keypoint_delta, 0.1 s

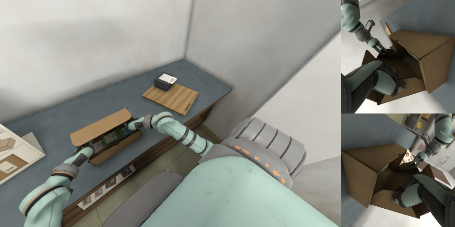R -173 463 322, -60 33 73, -77 -1 -63, 0, tips 14 35 103, 17 44 105, 1 43 103. L -330 462 189, -62 33 71, -75 1 -66, 0, tips 15 -32 103, 17 -41 104, 2 -41 103. Base. Camera 591, 5 79 62, 100 -6 0

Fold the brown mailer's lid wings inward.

R505514497495491501495491500t503531481i499476485m503491495 L503514495499490504499491503t504470483i498521487m502506497 B500500500
